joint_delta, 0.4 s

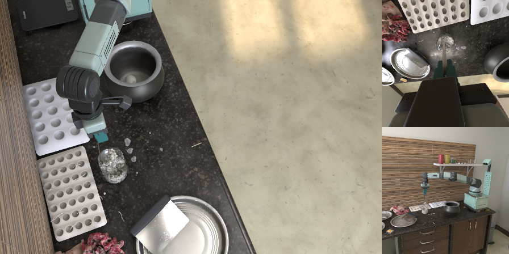R joints -5 72 -64 44 63 86 56, 651 -177 255, 5 6 -100, -100 0 -5, 10. Camera 1192 -155 1204, -45 19 -87, 34 94 4

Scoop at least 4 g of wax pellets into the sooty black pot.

R464476504546492505492491
